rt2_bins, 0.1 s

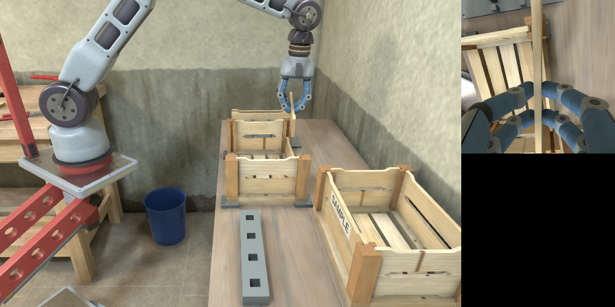R 684 -502 209, -2 4 -100, 46 -89 -5, 3, tips 18 -9 146, 18 10 146, -18 9 147, -18 -9 146. Base. Camera -168 -869 522, 73 51 -46, 57 -82 -1

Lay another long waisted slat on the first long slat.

0 122 122 122 128 127 132 255 128 128 128 128 128 128 128 128 128 128 128 128 128 128 128
